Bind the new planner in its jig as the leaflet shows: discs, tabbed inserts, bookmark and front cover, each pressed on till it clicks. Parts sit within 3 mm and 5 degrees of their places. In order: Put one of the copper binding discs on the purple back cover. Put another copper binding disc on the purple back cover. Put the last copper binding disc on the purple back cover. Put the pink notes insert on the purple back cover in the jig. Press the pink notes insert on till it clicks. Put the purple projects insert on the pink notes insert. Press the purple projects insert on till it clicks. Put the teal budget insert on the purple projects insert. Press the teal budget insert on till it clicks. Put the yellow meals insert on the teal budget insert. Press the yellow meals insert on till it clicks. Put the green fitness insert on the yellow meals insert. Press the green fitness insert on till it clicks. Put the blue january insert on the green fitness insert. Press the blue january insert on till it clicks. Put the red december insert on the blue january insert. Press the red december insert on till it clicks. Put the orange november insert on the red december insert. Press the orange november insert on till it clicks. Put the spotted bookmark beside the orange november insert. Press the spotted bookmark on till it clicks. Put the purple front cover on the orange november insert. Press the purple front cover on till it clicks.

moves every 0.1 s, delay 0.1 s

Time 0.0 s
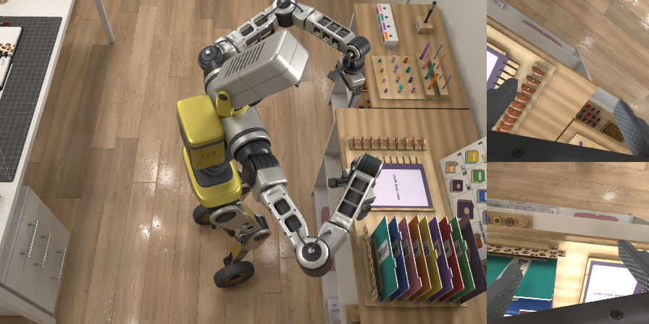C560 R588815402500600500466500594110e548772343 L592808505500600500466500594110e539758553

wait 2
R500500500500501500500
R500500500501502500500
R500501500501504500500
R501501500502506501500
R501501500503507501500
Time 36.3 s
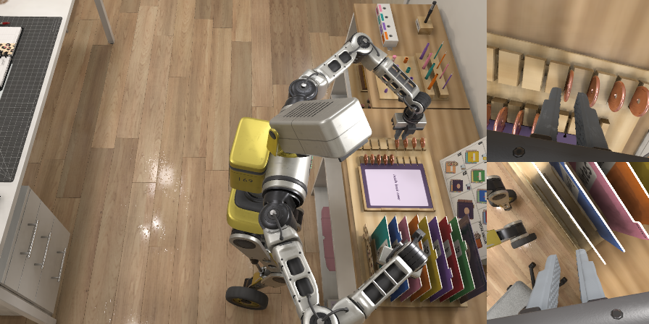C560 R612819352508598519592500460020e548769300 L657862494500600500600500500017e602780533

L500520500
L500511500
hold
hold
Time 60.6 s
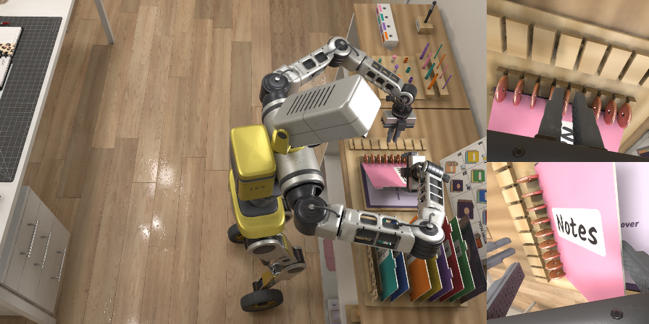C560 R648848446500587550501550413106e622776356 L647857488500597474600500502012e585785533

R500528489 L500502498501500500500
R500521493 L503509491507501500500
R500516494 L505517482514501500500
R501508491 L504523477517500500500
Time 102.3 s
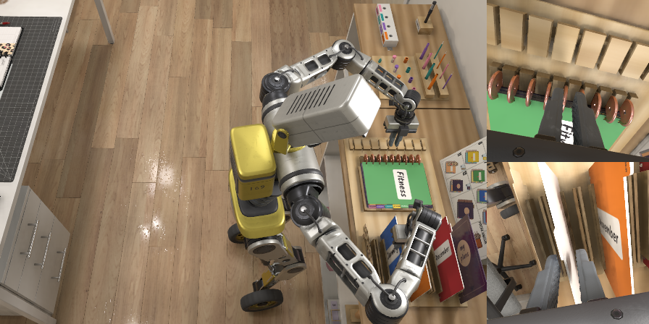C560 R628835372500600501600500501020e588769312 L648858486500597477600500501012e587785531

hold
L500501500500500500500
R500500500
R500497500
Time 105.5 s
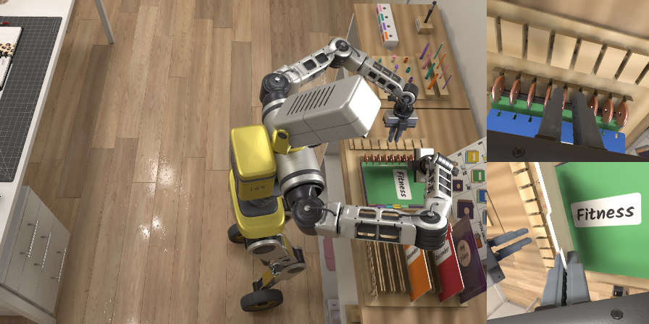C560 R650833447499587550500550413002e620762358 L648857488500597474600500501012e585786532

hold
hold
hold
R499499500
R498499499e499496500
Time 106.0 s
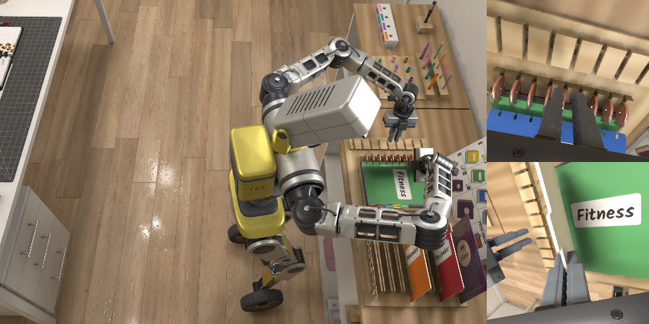C560 R649833447500587550501550413002e620761358 L648857488500597474600500501012e585786532

R498499499
R499499500
hold
hold
R498502502
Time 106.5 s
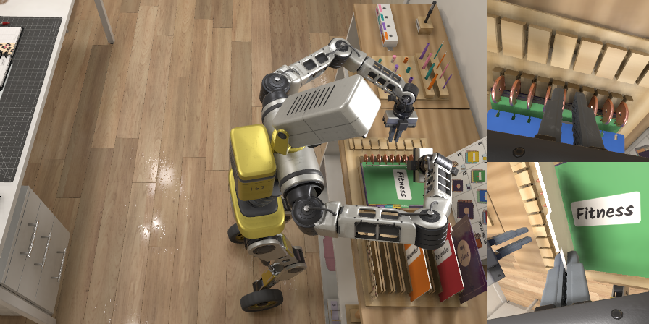C560 R649833447500587550501550413002e620760358 L648857488500597474600500501012e585786532

R497504504501501501500
R498505506
R499504508500500500500
R500503510
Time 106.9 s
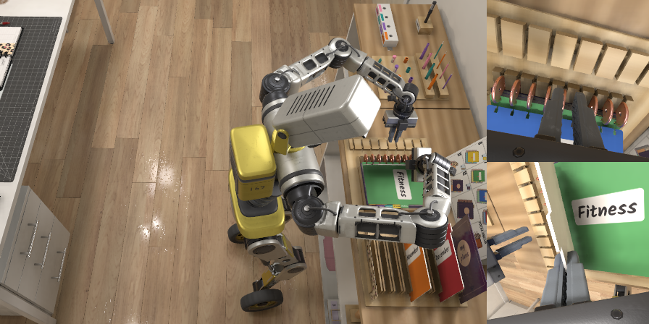C560 R648834448499586550499550414002e620761359 L648857488500597474600500501012e585786532

R500503510500500500540
R500502506500500500540
R500501502500500500540
R500500500500500500540
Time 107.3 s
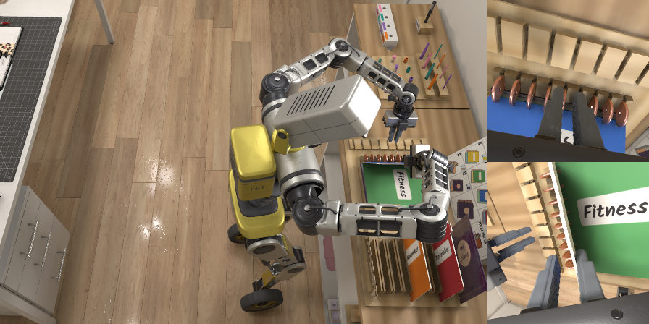C560 R648836452499587550500550413035e621761363 L648857488500597474600500501012e585786532

R500500500500500500540
R500500500500500500533
hold
hold
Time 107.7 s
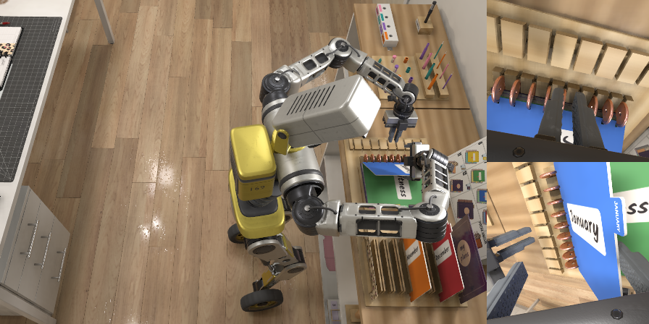C560 R648836452499587550500550413107e621761363 L648857488500597474600500501012e585786532

R500502498
R500512491
R500524484
R500533480
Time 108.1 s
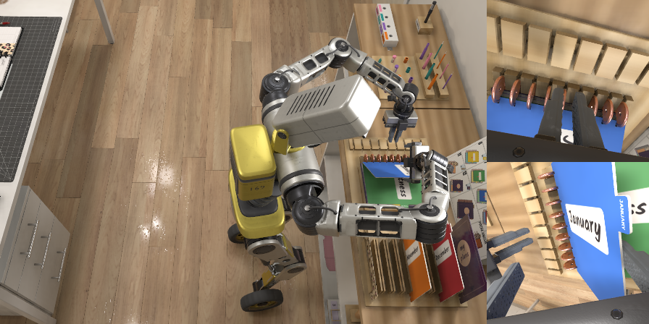C560 R648838450500587550500550413106e621762362 L648857488500597474600500501012e585786532

R500537480
R500534484
R500528488 L500501499501500500500
R500521492 L500506491507500500500
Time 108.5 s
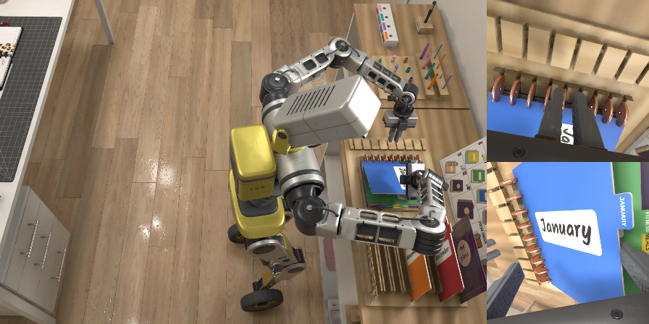C560 R648852442499587550500550413106e622770358 L648857488500597474600500501012e585786532

R500516494 L500513481514500500500
R500508492 L501518475517500500500
R500501488 L500521477517500500500
R500489488 L500520481510500500500
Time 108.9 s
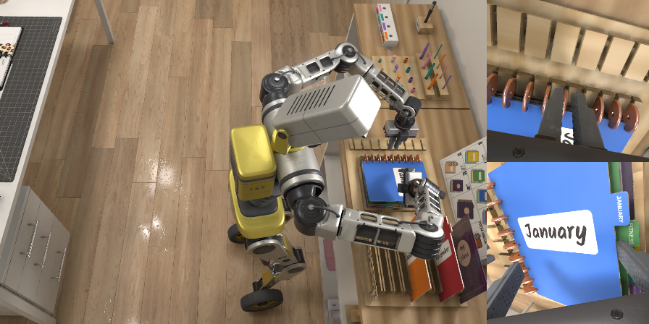C560 R648860439499587550500550413106e622774356 L649862481500600491600500501012e591785524

R501478489500498499460 L500517486
R503466494498488495460 L500510492
R506458496496477491460 L500503495
R508455497495472490500 L500500495
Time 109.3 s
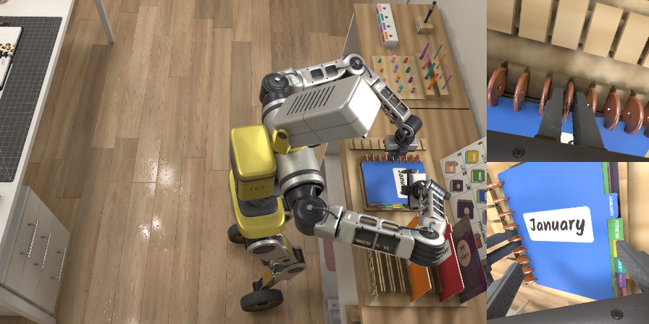C560 R649851435499587549508549413106e619770351 L649869475500600500600500501012e596788516

R508455497495472490500e498482504 L500499495
R508458495495472489460 L500493498
R510461491495471489460 L500488498
R512468482495471490474 L500491491501500500500
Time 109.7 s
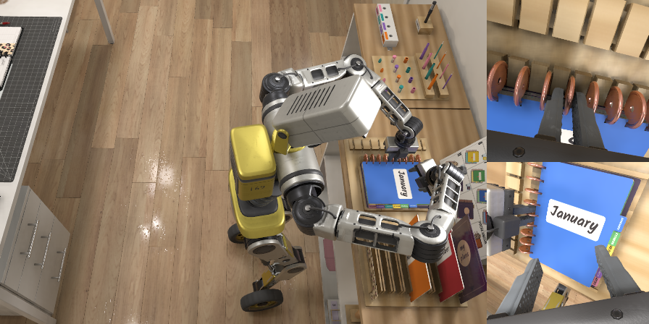C560 R652831433494591541551538423046e618763351 L649868473500600500600500500012e596787515

R513475473495472490500 L500498483
R515486462496472489500 L500505486
R517493454496472489500 L500509493
R519497450495473490500 L500513498
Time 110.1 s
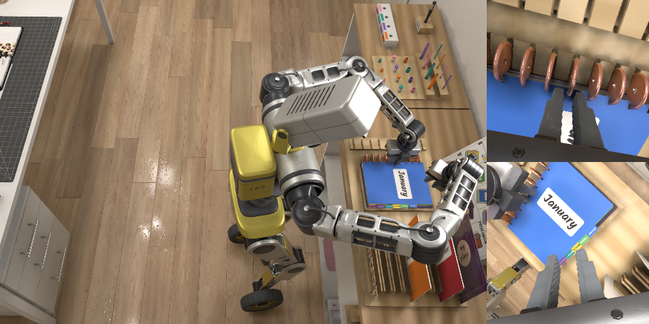C560 R658820421494595532584522450020e616761348 L649867468500600500600500500012e597787512

R519499449495474490500e491500482 L500514499
R519500449496473490500 L500515500
R519500452496475490500 L499515500
R513501471497485494500
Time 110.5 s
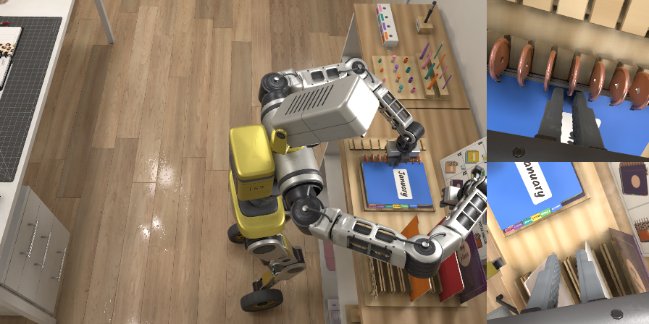C560 R665819399498597524599505487020e613762339 L649868467500600500600500501012e598788511

R506501491
R503501500499499500500
hold
hold
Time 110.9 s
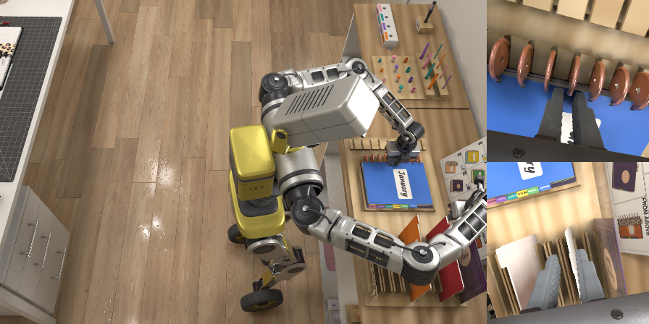C560 R668819391500598521600500500020e611763337 L649868467500600500600500501012e598788511

hold
hold
R502502501
R504502502
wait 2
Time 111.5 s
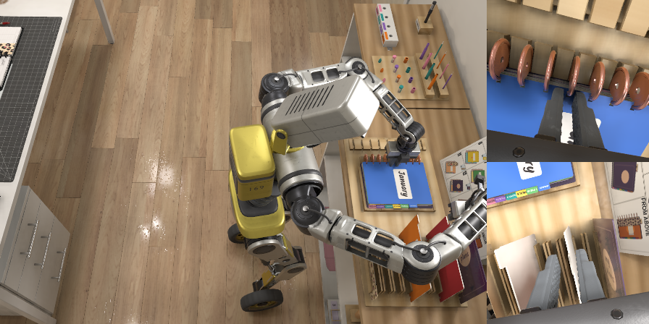C560 R669819392500598521600500500020e611763337 L649868467500600500600500501012e598788511

R502502500
hold
R502504496499500501500 L499511500
R502512484495500501500 L499497502
R501521472492500500500 L500483509498500500500
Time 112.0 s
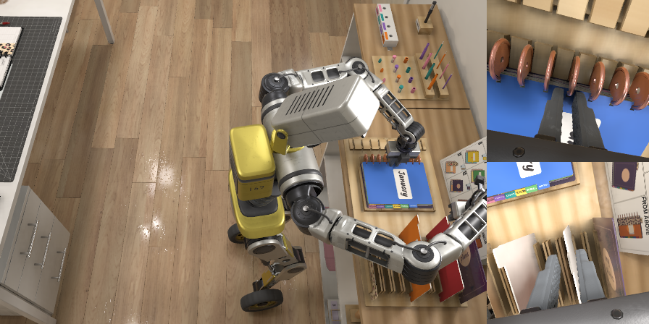C560 R669820390500598519600500500020e612763337 L649868467500600500600500501012e598788511

R498524466490500500500 L500475524492500500500e486485531
R497524466490500500500 L499478539486500500500
R499526469491500500500 L500486544482500500500
R500526472493500500500 L501491539483500500500
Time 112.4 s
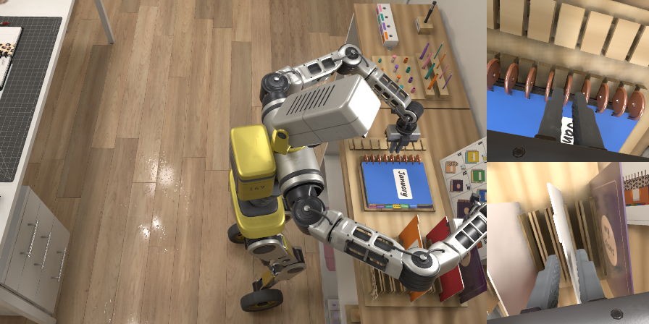C560 R669831376500600505600500500020e610765334 L648859480500599486600500501012e592784523

R500519480496500500500 L500495523491500500500
R500511490499500500480
hold
L500501500500500500500
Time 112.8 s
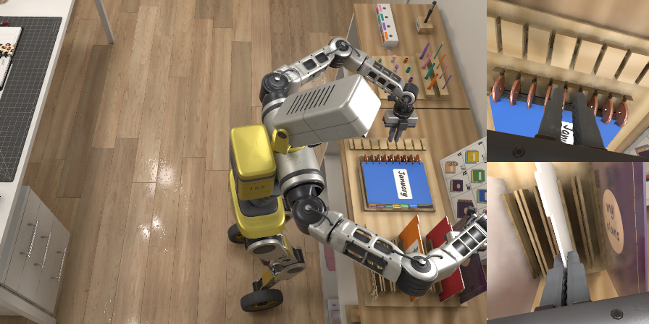C560 R669837369500600501600500500002e609768331 L648857488500597474600500500012e585786532

hold
R500496500
R500477501
R501458508501500499500
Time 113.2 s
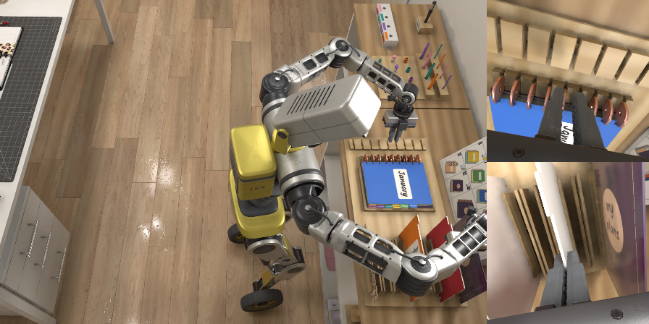C560 R669836369499600500600501500002e609768331 L648857488500597474600500500012e585786532

R500459529506500499500e502482509
R501470549511500500500
R500479560513500500500
R500484564514500500500
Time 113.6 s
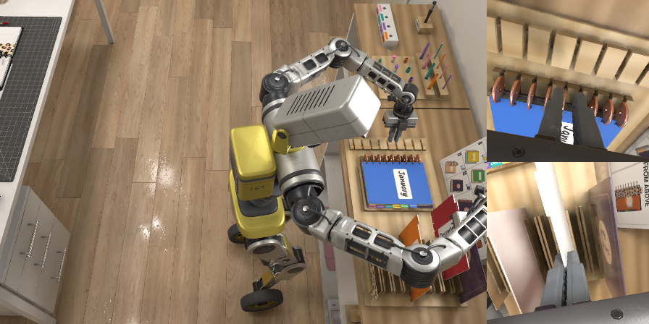C560 R669820384500599511600500500002e610762335 L648857488500597474600500500012e585786532

R500485565514500500500
R500484564514500500500
R500484564514500500500
R498486561514503501500e510499524
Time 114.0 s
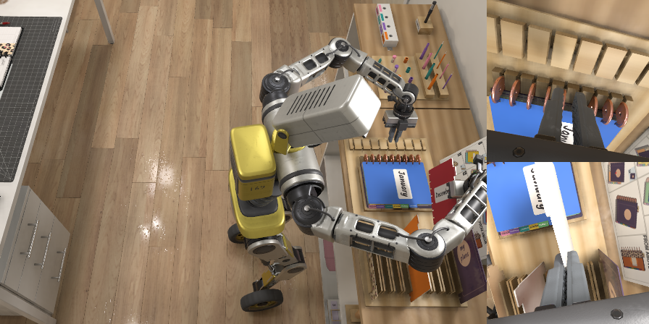C560 R669813412500595531600500500002e615762344 L648857488500597474600500500012e585786532

R493494550511514506500 L500500500
R489502537507524511500
R486508523504529515500
R485511514503530516500
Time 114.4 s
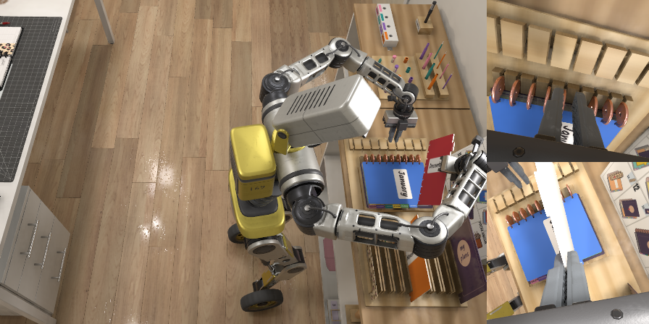C560 R665812432499590544596513476002e618761353 L648857488500597474600500500012e585786532

R485512511502531516500
R485513510501531516500
R485512511501530516500e499493502
R485512511501530517500e499492504
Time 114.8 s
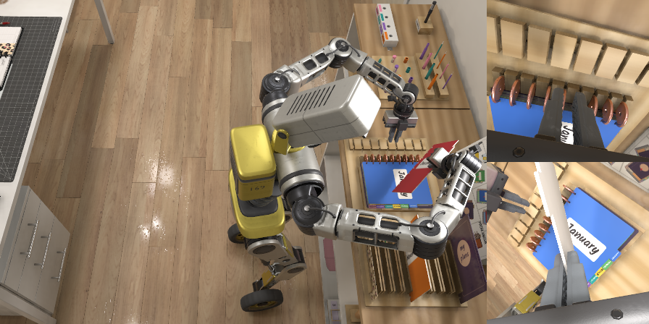C560 R659818437499588547570535437002e618761352 L648857488500597474600500500012e585786532

R486512511501531517500
R486513511501531516500
R485515512502530516500
R487517512502527514500
